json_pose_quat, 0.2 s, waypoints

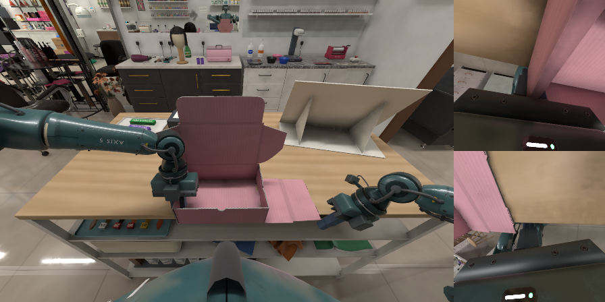R 328 -284 820, 0 45 -89, -1 -89 -45, 0. L 346 133 860, -31 0 -95, 1 -100 0, 9. Base. Head 0 41. Camera 113 0 1298, 75 0 -66, 0 -100 0
{"right": {"position": [0.328, -0.284, 0.820], "rotation": [0.231, -0.973, 0.004, -0.001], "gripper": 0.000}, "left": {"position": [0.346, 0.133, 0.860], "rotation": [0.000, 0.988, 0.004, -0.157], "gripper": 0.009}, "base": [0.000, 0.000, 0.000], "head": [-0.001, 0.719]}

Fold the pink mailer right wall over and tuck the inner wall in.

{"right": {"position": [0.332, -0.273, 0.838], "rotation": [0.231, -0.973, 0.000, -0.001]}, "left": {"position": [0.342, 0.134, 0.856], "rotation": [-0.001, 0.984, 0.002, -0.179], "gripper": 0.007}, "head": [-0.003, 0.719]}
